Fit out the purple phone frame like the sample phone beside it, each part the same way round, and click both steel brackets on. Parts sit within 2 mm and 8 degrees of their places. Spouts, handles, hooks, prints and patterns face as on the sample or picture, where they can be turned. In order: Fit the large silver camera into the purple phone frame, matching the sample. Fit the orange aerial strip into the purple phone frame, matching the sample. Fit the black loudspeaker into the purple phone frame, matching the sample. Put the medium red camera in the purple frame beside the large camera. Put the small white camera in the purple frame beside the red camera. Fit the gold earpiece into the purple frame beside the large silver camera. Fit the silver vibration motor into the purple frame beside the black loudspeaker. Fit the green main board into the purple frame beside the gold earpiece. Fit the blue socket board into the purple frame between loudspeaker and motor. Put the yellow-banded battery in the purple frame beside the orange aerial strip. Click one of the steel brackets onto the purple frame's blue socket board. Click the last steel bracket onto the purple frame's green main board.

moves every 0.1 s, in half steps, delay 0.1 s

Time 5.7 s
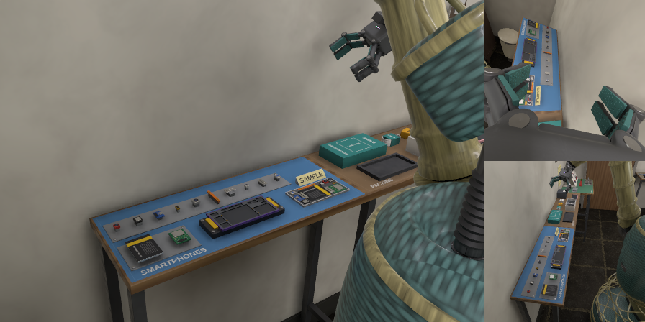C527 R568578539422562490473480594112e560505443

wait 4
Re499492504
hold
Re498486506
Re498486506
R498500499e499484507
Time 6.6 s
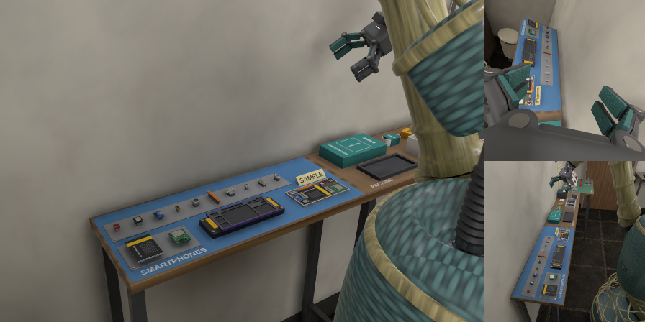C527 R568578539422561490473480594112e560503444

Re498484509
Re496482510
Re496480510
Re498478511
Re497476513
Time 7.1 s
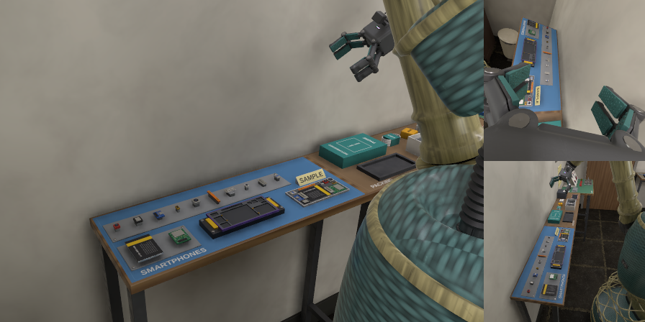C527 R568578539422561491473480594112e559498446

Re498474514
Re498474514
Re497472516
Re495472517
Re497470519
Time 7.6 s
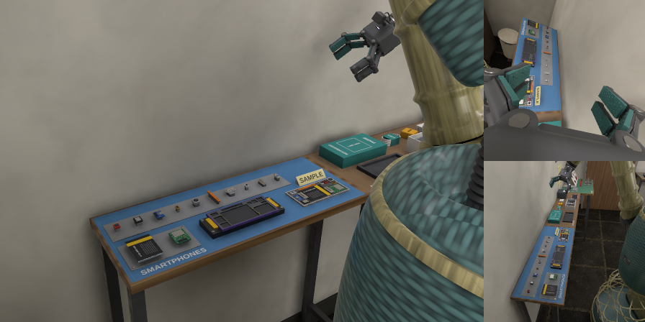C527 R568578539422561490473480594112e559490451

Re497470521
R500502500e497470521
Re497470521
Re497468521
Re499468523
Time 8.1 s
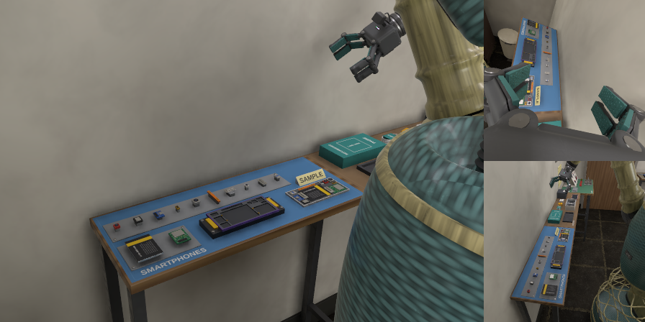C527 R568578539422561490473480594112e558483456

Re499470523
Re499470523
Re499470523
Re497470524
Re499472526
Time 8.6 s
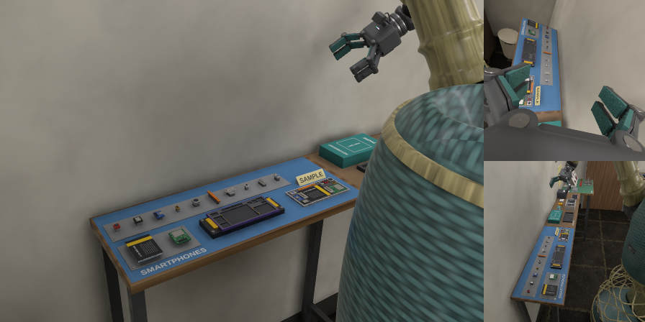C527 R568578539422561490473480594112e558474462

Re499472526
Re499472526
Re499472526
R498498499e499474526
Re499474526
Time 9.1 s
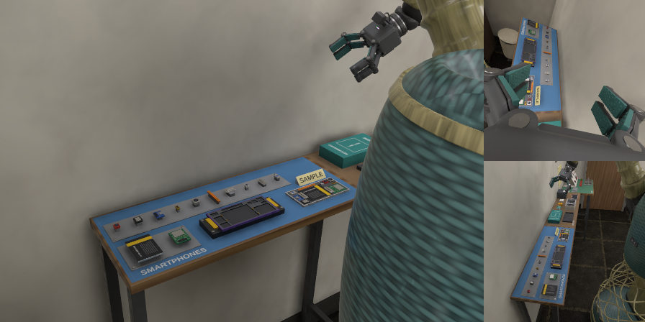C527 R568578539422561490473480594112e558467469

Re500474527
Re500476527
Re500476527
Re500476527
Re502476528
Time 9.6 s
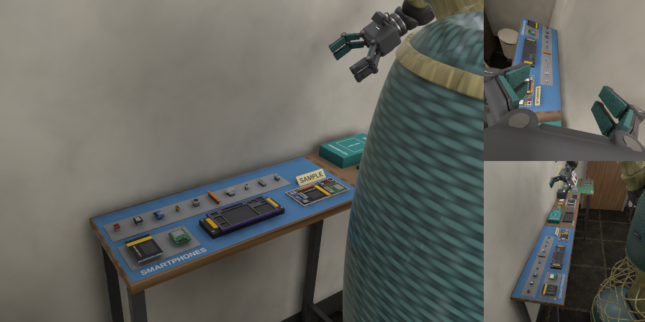C527 R568578539422561490473480594112e558458478

Re501478530
Re499478528
Re501478530
R498500499e501480530
Re502480528
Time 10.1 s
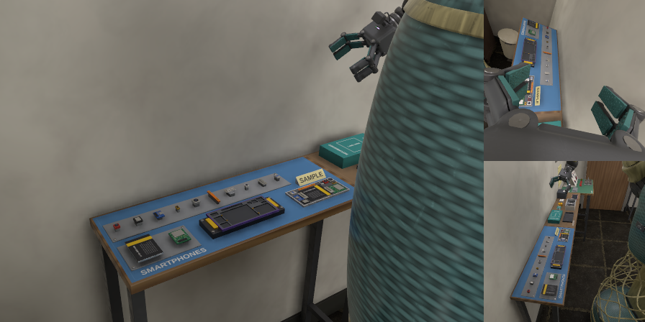C527 R569578539422561490472480594112e558454485

Re502480528
R500498500e502482528
Re502482525
Re501486523
Re501488520
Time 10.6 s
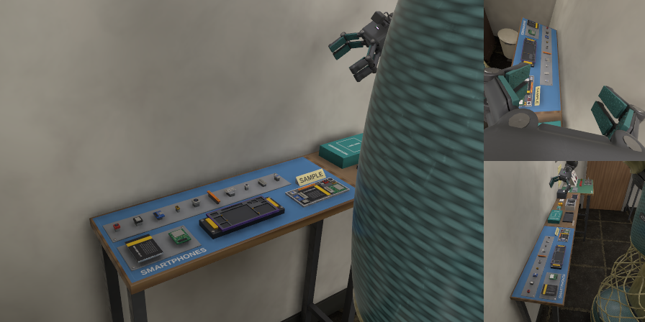C527 R568578539422561490472480594112e559448493

Re501488517
Re501488517
Re501490517
Re501492514
Re501492511
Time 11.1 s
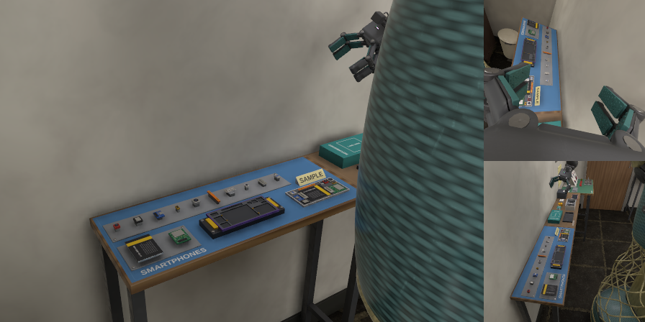C527 R568578539422561490473480594112e559445498

Re501492508
R500496497e501494508
Re502494507
R498498499
Re500498506
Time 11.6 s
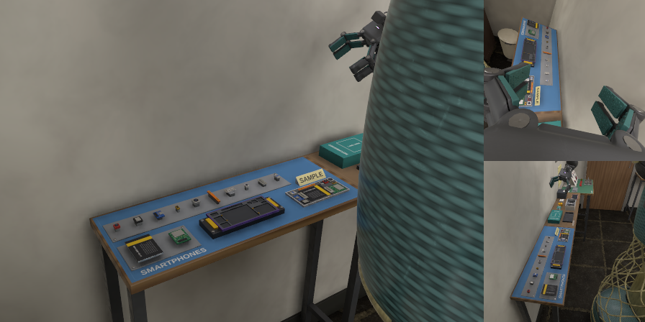C527 R569578539422562490473480594112e560443501

hold
hold
hold
hold
hold
R500502494498500499500
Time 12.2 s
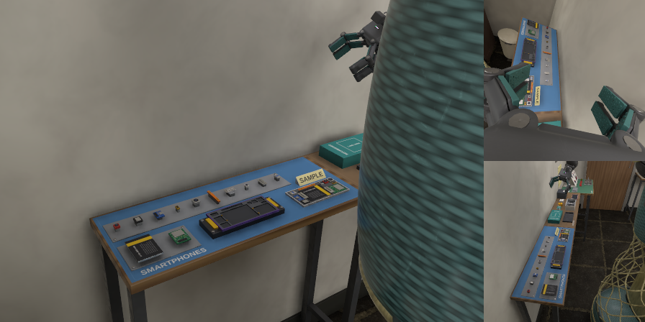C527 R568578539422562490473480594112e560443501

R498514485493498496500e503502505
R494528471487496494500e509506511
R492542458480496490500e511510512
R491552444472494486500e511512515
R490560430470492482500e515514519
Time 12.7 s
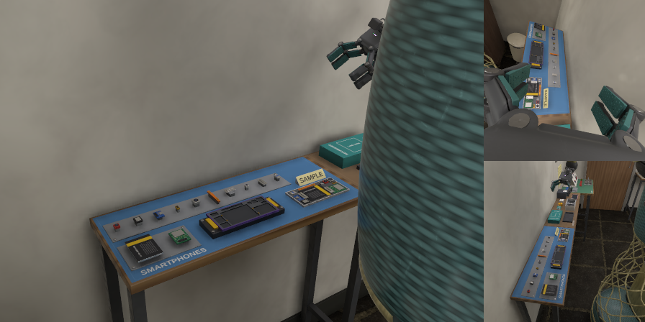C527 R567584534425564483470490595112e561445503

R490566417467488479500e517518523
R491570407466486475500e519522524
R491570401466484472500e522522527
R492566400470480471500e523524528
R493564398475476470500e526526528
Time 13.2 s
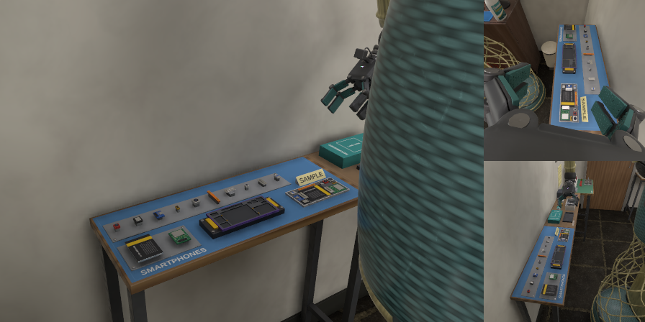C527 R565604508444568452461530587112e568451512

R492560400481474470500e529528528
R488556407487474473500e529528528
R482550420494476476500e529530528
R474548432503476481500e532530528
R462542446511478488500e533528526
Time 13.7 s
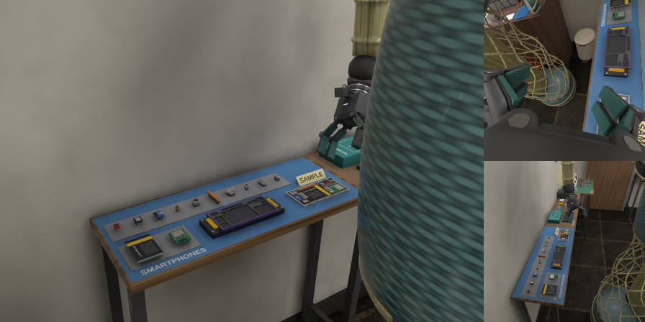C527 R561621483475570433453551572112e577460520

R450536456517482493500e536528526
R436528467521486500500e537526525
R422518477522492508500e537526522
R413508484524498515500e541526520
R406498489523502520500e541526520
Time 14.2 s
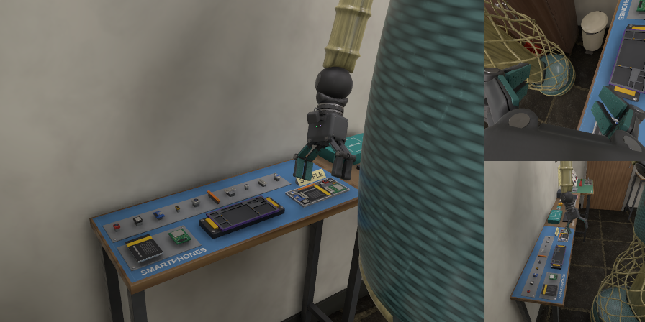C527 R544629474484581444443539572112e585468526

R402486494521504524500e539524519
R402476496517506526500e539524516
R409468497513508527500e538522515
R418464497510510528500e535520512
R428464498510510525500e532518512
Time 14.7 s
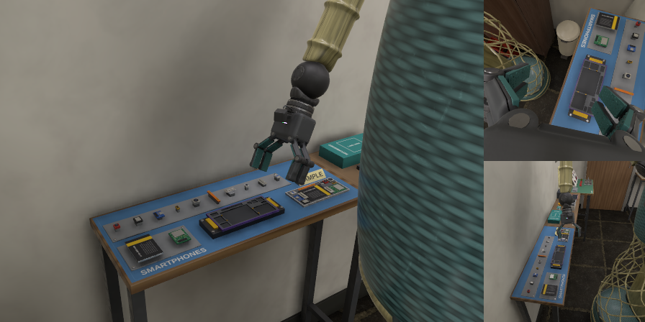C527 R521625472465584458441515579112e592472530

R442466500506508521500e530518511
R456470499504506517500
R466476499501506514500
R483486498501504508500
R496496499
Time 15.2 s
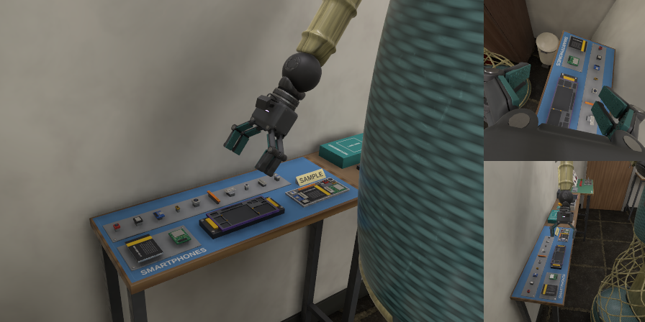C527 R506617472449578465445501584112e597475531

hold
hold
R496510502500500500460
R490522505500500500460
R476536516500500500460
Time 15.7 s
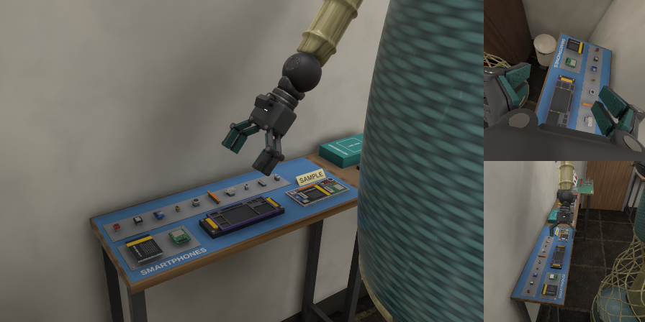C527 R505617472447578466446500584107e597477532

R459546528500500500460
R444554536500498500465
R433558543
R431558546500500500500
R431556546
